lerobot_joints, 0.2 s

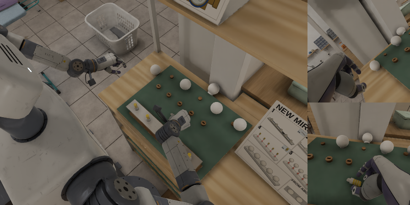R joints 26 28 -72 102 -5 -55 103, 469 16 36, 9 51 -86, 98 -19 0, 13, tips 15 27 124, 15 67 126, 6 44 74, -10 40 66, -21 39 59. L joints 3 86 -55 120 -53 -32 126, 438 351 135, 46 -10 -88, -87 18 -47, 14, tips 15 -27 124, 15 -68 125, 6 -44 74, -10 -40 66, -21 -39 59. Torso joints 872. Base. Camera 135 -373 1022, 27 45 -85, 74 -67 -12
{"right_j1.pos": 26.4, "right_j2.pos": 27.5, "right_j3.pos": -71.7, "right_j4.pos": 102.2, "right_j5.pos": -4.5, "right_j6.pos": -54.5, "right_j7.pos": 102.9, "right_grip.pos": 14, "right_thumb_x.pos": 15.3, "right_thumb_y.pos": 27.0, "right_thumb_z.pos": 124.3, "right_index_x.pos": 15.1, "right_index_y.pos": 66.8, "right_index_z.pos": 125.5, "right_middle_x.pos": 6.3, "right_middle_y.pos": 43.5, "right_middle_z.pos": 74.1, "right_ring_x.pos": -9.6, "right_ring_y.pos": 40.1, "right_ring_z.pos": 65.7, "right_little_x.pos": -20.9, "right_little_y.pos": 39.0, "right_little_z.pos": 59.3, "left_j1.pos": 3.3, "left_j2.pos": 85.9, "left_j3.pos": -54.9, "left_j4.pos": 120.2, "left_j5.pos": -52.8, "left_j6.pos": -32.2, "left_j7.pos": 125.7, "left_grip.pos": 14, "left_thumb_x.pos": 15.3, "left_thumb_y.pos": -27.1, "left_thumb_z.pos": 124.4, "left_index_x.pos": 15.4, "left_index_y.pos": -67.5, "left_index_z.pos": 125.2, "left_middle_x.pos": 6.2, "left_middle_y.pos": -43.8, "left_middle_z.pos": 73.6, "left_ring_x.pos": -9.8, "left_ring_y.pos": -40.1, "left_ring_z.pos": 65.6, "left_little_x.pos": -21.4, "left_little_y.pos": -38.7, "left_little_z.pos": 59.5, "t1.pos": 872.1, "forward.pos": 0.0, "left.pos": 0.0, "turn_left.pos": 0.0}

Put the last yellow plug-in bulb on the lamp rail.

{"right_j1.pos": 26.6, "right_j2.pos": 26.6, "right_j3.pos": -72.5, "right_j4.pos": 100.4, "right_j5.pos": -5.4, "right_j6.pos": -53.8, "right_j7.pos": 103.9, "right_grip.pos": 14, "right_thumb_x.pos": 15.5, "right_thumb_y.pos": 26.9, "right_thumb_z.pos": 124.3, "right_index_x.pos": 14.8, "right_index_y.pos": 66.8, "right_index_z.pos": 125.5, "right_middle_x.pos": 6.2, "right_middle_y.pos": 43.7, "right_middle_z.pos": 73.8, "right_ring_x.pos": -9.6, "right_ring_y.pos": 40.1, "right_ring_z.pos": 65.5, "right_little_x.pos": -21.6, "right_little_y.pos": 39.1, "right_little_z.pos": 58.9, "left_j1.pos": 3.3, "left_j2.pos": 85.9, "left_j3.pos": -54.9, "left_j4.pos": 120.1, "left_j5.pos": -52.9, "left_j6.pos": -32.1, "left_j7.pos": 125.7, "left_grip.pos": 14, "left_thumb_x.pos": 15.4, "left_thumb_y.pos": -27.2, "left_thumb_z.pos": 124.4, "left_index_x.pos": 15.4, "left_index_y.pos": -67.2, "left_index_z.pos": 125.2, "left_middle_x.pos": 6.2, "left_middle_y.pos": -44.0, "left_middle_z.pos": 73.9, "left_ring_x.pos": -9.8, "left_ring_y.pos": -40.8, "left_ring_z.pos": 64.9, "left_little_x.pos": -21.0, "left_little_y.pos": -38.7, "left_little_z.pos": 59.0, "t1.pos": 872.3, "forward.pos": 0.0, "left.pos": 0.1, "turn_left.pos": 0.0}
